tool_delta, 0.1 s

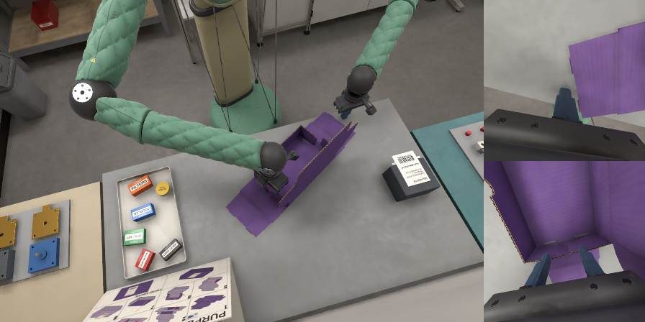R 25 872 302, 0 100 -1, 69 -1 -72, 54. L 333 933 603, 0 100 0, -95 0 -32, 0. Base. Camera 1802, -7 91 41, 100 8 0

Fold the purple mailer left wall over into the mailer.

R501499510500500500502 L505506509500500499500 B500500500
